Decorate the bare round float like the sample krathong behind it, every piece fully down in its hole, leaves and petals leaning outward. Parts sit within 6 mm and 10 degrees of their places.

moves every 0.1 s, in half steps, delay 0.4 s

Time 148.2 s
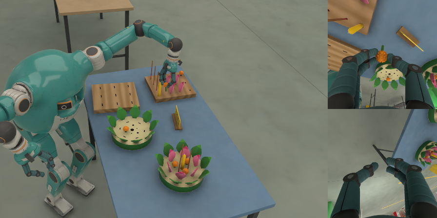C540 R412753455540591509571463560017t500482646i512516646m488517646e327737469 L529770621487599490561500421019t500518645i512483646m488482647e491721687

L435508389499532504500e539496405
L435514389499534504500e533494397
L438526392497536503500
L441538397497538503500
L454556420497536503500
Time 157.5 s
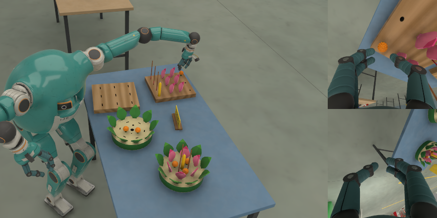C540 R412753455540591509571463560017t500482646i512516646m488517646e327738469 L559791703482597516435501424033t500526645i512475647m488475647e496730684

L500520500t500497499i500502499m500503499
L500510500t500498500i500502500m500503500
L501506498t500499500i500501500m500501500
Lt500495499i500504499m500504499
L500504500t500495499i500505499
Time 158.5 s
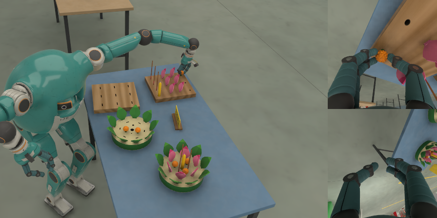C540 R412753455540591509571463560017t500482646i512516646m488517646e327738469 L560801703482597517435501424020t500519645i512482646m488482646e497733684

L500486500
L500468500
L500446500
L499428497500498500500
L488416484499490497500
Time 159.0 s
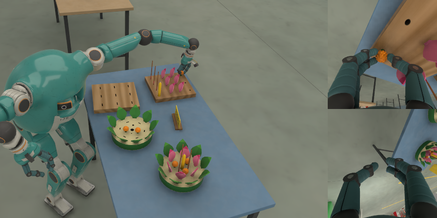C540 R412753455540591509571463560017t500482646i512516646m488517646e327738469 L559801703482597517435501424019t500519645i512483646m488482646e497733684

L478412464499482497500
L461426437499474497500
L451448413499470497500
L442466401498470499500i500502499
L439478396498472499500t500497499m500503499
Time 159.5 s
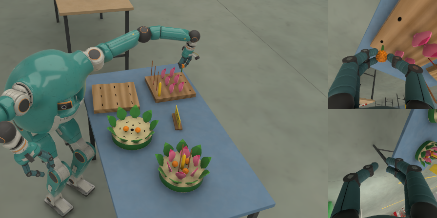C540 R412753455540591509571463560017t500482646i512516646m488517646e327738469 L559786701483597515437501422019t500519645i512483646m488482646e494728685

L437488396498474499500
L438494394497474501500
L438498392497474501500
L438502394497474501500
L438504394497476501500
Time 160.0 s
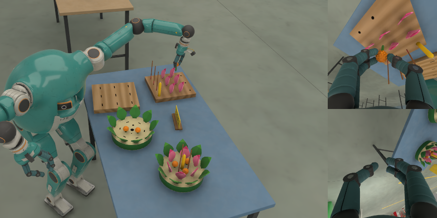C540 R412753455540591509571463560017t500482646i512516646m488517646e327737469 L547773681483598511457502410019t500519645i512483646m488482646e484721693

L438506392497476501500
L440508392497476501500
L440510394497476501500
L439510396497476501500
L439510396497476503500
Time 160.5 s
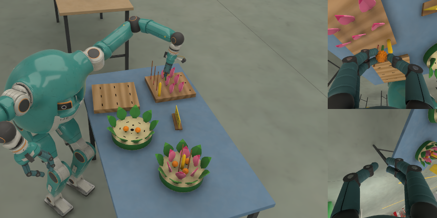C540 R412753455540591509571463560017t500482646i512516646m488517646e327737469 L530771650483598506481502402019t500518645i512483646m488483646e483719694

L440512394497474503500e540508454
L440514394499474502500m500503500e543504445
L441514397499474502500m500502500e544506436
L440520399499472502500m500503500e543510432
L442522399499470502500e541510425
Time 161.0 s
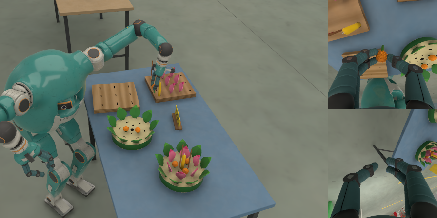C540 R412753455540591509571463560017t500482646i512516646m488517646e327737469 L515774623482598501501501400019t500518645i512483646m488483646e491722687

L443526402499470504500t500498500m500502499e537512424
L452536415497470503500e528514431
L462544435497472501500m500503499
L480542464499482502500t500496499
L493534489499492502500
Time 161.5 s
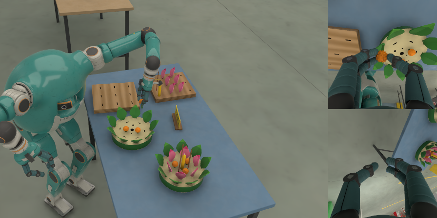C540 R412753455540591509571463560017t500482646i512516646m488517646e327737469 L497779591481598495528500404018t500518645i512483646m488483647e503724669

L500520500t500497499
hold
L500500500
hold
hold
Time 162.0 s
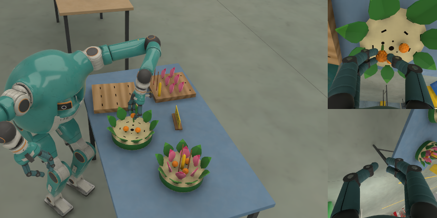C540 R412753455540591509571463560017t500482646i512516646m488517646e327738469 L489789577481598490546500411018t500518645i512483646m488483647e508728657

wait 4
L497506497
L495512496
L496516499
L498516499
L500516500
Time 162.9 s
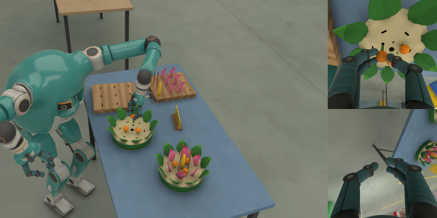C540 R412753455540591509571463560017t500482646i512516646m488517646e327738469 L489790577481598489546499411018t500518645i512483646m488483647e508729657

L500514500
L500508500
hold
hold
hold
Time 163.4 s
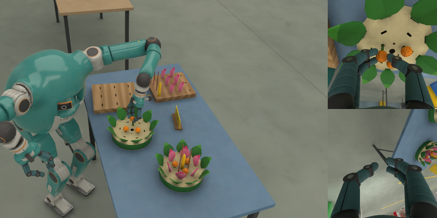C540 R412753455540591509571463560017t500482646i512516646m488517646e327738469 L488794576481598490546500411018t500518645i512483646m488483647e509730656

L500500500
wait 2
L500506500
L503514499
L503520499
L502522501t500498499i500501500m500502499
L502516501t500499500m500501500
L500508500t500501500i500499500m500499500
Lt500502500i500498500m500498500
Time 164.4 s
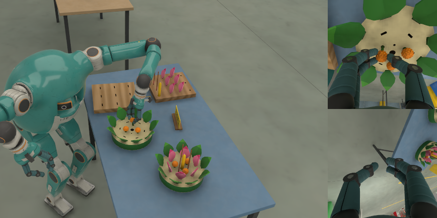C540 R412753455540591509571463560017t500482646i512516646m488517646e327738469 L488795576481598489546499411018t500518645i512483646m488483647e509731656

Lt500504500i500496500m500496500
Lt500505500i500495500m500495500
Lt500505500i500495500m500494500
Lt500504500i500496500m500496500
hold
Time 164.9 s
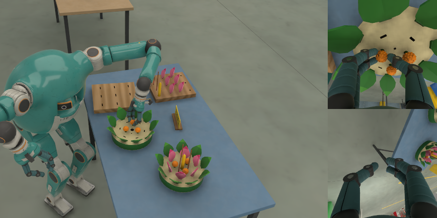C540 R412753455540591509571463560017t500482646i512516646m488517646e327738469 L489799576481598490546499411021t500520645i512482646m488482647e509733656

L500486500
L500468500t500498500i500502500m500503500
L503446505500496500500t500495500i500504500m500505500
L508430513503490503500i500504500m500505500
L521428540505478504500t500495500i500504500m500505500
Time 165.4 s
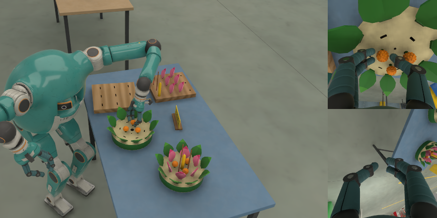C540 R412753455540591509571463560017t500482646i512516646m488517646e327738469 L489799576481598490546499411033t500526645i512476646m488475647e509733656

L536438571509468505500t500496500i500504500m500504500
L548452593508466507500t500499500i500500501m500501500
L553462601508466507500t500496499i500503500m500504499
L556470606509468505500t500499500i500501500m500501500
L557476609509470505500t500496499i500503499m500503499
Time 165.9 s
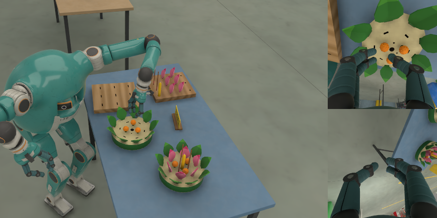C540 R412753455540591509571463560017t500482646i512516646m488517646e327738469 L491785580480598490554502416024t500521645i512479646m488480647e507727661

L557480609509470505500t500501500i500501500m500500501
L558480607509470505500t500500501i500501500
L557484609509472505500m500499500
L557486609509474505500
L557488609508474502500e467498529
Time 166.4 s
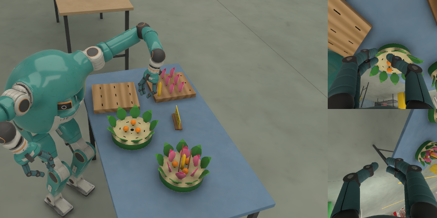C540 R412753455541591509571462560017t500482646i512516646m488517646e327738469 L505774608478597490577511437017t500517645i512482646m488484646e493722684

L557488609508472502500
L557490609510472503500
L559494610511472504500
L559496610510472503500
L559498610510472503500
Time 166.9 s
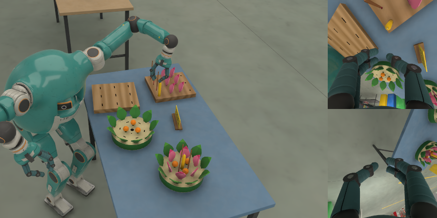C540 R412753455541591509571462560017t500482646i512516646m488517646e327738469 L520770639476597491590519461017t500517646i512483646m488483646e481720696

L559502610511470504500
L558508607511470504500
L552514599511470504500
L546522586511470504500
L541530574510472503500
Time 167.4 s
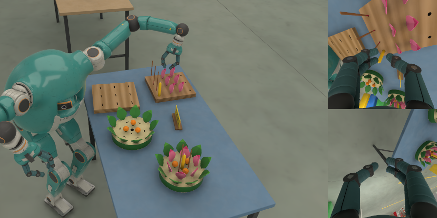C540 R412753455540591509571463560017t500482646i512516646m488517646e327738469 L534768666475596492596524485017t500517646i512483646m488483646e480720697

L530548556510474503500
L519564538510478503500
L506560519508488501500
L499542504503496499500
L498520499
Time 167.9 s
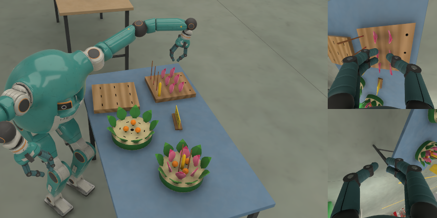C540 R412753455540591509571463560017t500482646i512516646m488517646e327738469 L548772695472596492594529518017t500517646i512483646m488483646e490724689

L501506498500500500500
hold
hold
L500500500
hold
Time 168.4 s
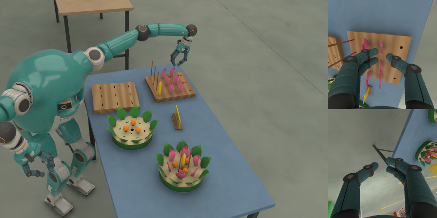C540 R412753455540591509571463560017t500482646i512516646m488517646e327738469 L549784701472596493591529529017t500517646i512483646m488483646e493728687

hold
L496514499
L494528498
L490538497
L489542496t500495499i500504500m500503500
L490534497t500494499i500505500m500504500
L494522498m500504500
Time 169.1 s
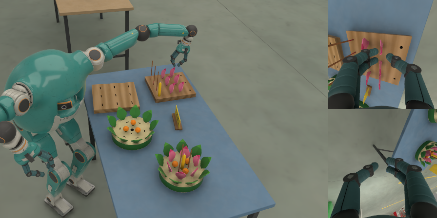C540 R412753455540591509571463560017t500482646i512516646m488517646e327738469 L549786700472596494591529529017t500517646i512483646m488483646e493728687

L496512499t500495500i500505500m500504500
L498506499t500496500i500499500m500504500
Lt500496500i500499500m500499500
L501504498t500496500i500499500m500499500
Lt500499499i500503499m500502499
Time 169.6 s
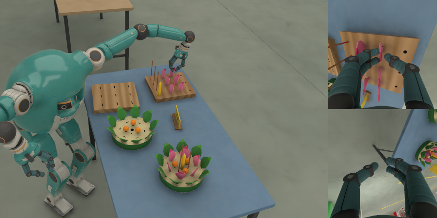C540 R412753455540591509571463560017t500482646i512516646m488517646e327738469 L547795700471596494591529529009t500512645i512486647m488486646e491728690

Lt500496498i500507498m500507498
L500500500t500492496i500510497m500510497
hold
L502498501t500491496
L502484501
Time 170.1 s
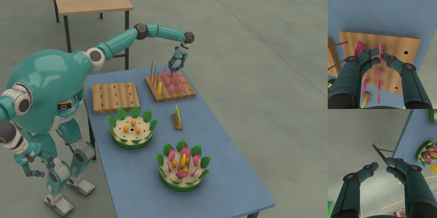C540 R412753455540591509571463560017t500482646i512516646m488517646e327738469 L546796699472596494591529529004t500508645i512486647m488486647e490728690

L500466500
L500446500
L499430497500502500500
L495412488499508497500
L490400474499516497500
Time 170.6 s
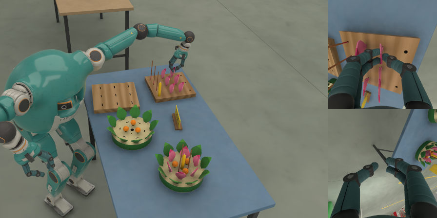C540 R412753455540591509571463560017t500482646i512516646m488517646e327738469 L547793699472596493591529529001t500507645i512489646m488489646e490728690

L477406446497524495500
L468424418496530494500
L461448399497532495500
L460468388497532495500
L457482385496530494500
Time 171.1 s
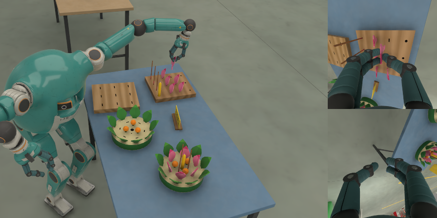C540 R412753455540591509571463560017t500482646i512516646m488517646e327737469 L545771695473596495594527521000t500507645i512489646m488489646e487723691

L456490383495530496500
L458496383497528497500
L458502383497528497500
L458504383496526499500
L456506383498526499500
